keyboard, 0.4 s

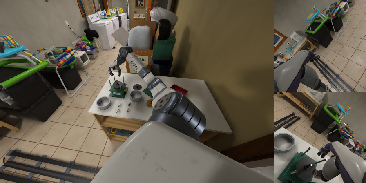R -180 451 638, 0 100 1, -97 0 22, 45, tips 15 17 125, 24 77 125, 6 77 125, -10 40 66, -21 39 60. L -487 256 225, 0 100 0, 85 0 -52, 96, tips 15 12 123, 21 -106 124, 4 -106 125, -13 -107 122, -28 -104 102. Base. Head -58 46. Camera 661, 0 72 70, 100 0 0

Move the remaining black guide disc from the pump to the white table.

R> f62 x17 thumb 0 5 0 index 0 -5 0 middle 0 -5 0
